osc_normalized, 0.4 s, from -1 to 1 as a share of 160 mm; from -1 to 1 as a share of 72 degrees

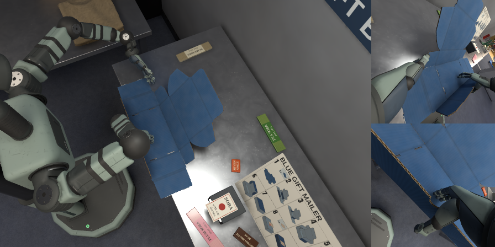R 381 -33 829, -29 1 -96, 96 -4 -29, 81, tips 13 -6 103, 18 89 104, 3 89 105, -10 91 102. L 490 225 910, -55 -82 -16, -70 35 62, 25, tips 47 -87 62, 23 -120 81, 3 -128 86, -15 -119 85. Base. Camera 338 -501 2097, 20 33 -92, 90 -43 4

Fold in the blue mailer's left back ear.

[0.000, 0.000, 0.000, 0.000, 0.000, 0.000, -1.00, 0.000, 0.000, 0.000, 0.000, 0.000, 0.000, 0.001, 0.006, 0.000, 0.000, 0.000, 0.000, 0.296, -0.257, -0.098, 0.004, 0.174, 0.171, 0.40, 0.000, 0.000, 0.000, 0.000, 0.000, 0.000, 0.000, 0.000, 0.000, 0.000, 0.000, 0.000, 0.000, 0.000, 0.000]
